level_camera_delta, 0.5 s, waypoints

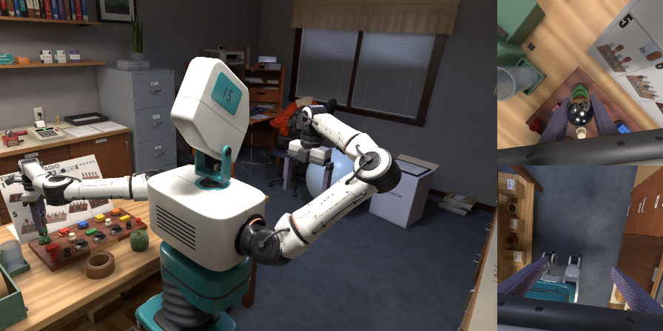R 208 478 972, 0 100 0, 76 0 -65, 128. L -807 773 1164, 0 100 0, -22 0 98, 40. Base. Camera 884, 2 37 93, 100 -5 0

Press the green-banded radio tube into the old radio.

R500500500 L499512500500500500491 B500500500
